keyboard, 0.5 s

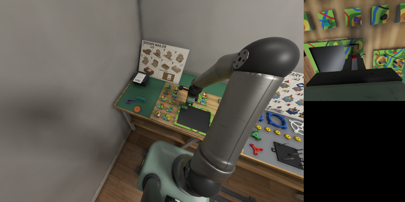R 270 664 406, 0 100 0, 37 0 93, 15. Base. Camera 724, 0 84 55, 100 0 0

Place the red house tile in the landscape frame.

> a1 f12 w5 x15
